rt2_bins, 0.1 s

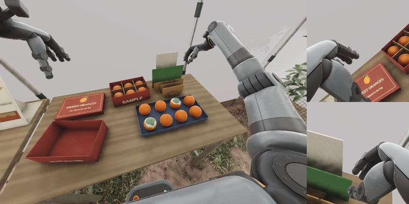R 744 -376 197, -5 45 -89, 100 4 -4, 23, tips 17 27 123, 25 67 124, 6 67 124, -13 40 66. L 519 240 339, 0 0 -100, -100 0 0, 96, tips 17 13 122, 29 -106 123, 6 -107 125, -18 -107 121. Base. Head -12 47. Camera 129 -16 507, 67 -14 -73, -20 -98 0

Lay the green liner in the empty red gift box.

0 129 128 127 128 127 128 184 128 128 128 128 128 128 128 128 128 128 128 128 128 128 128 128 128 128 0 128 128 128 128 128 128 128 128 128 128 128 128 128 128 128 128 128
